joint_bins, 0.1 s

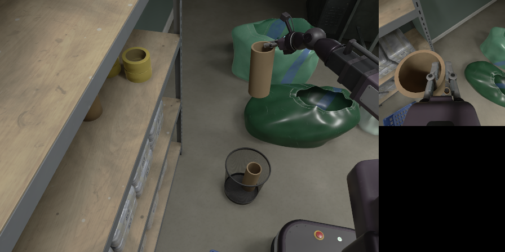R joints -37 44 46 22 -37 -27, 602 473 1050, 50 66 -55, 80 -60 0, 11. Torso joints 659. Camera -421 604 1743, 62 11 -77, 19 -98 2

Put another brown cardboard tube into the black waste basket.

128 128 128 128 128 128 0 120
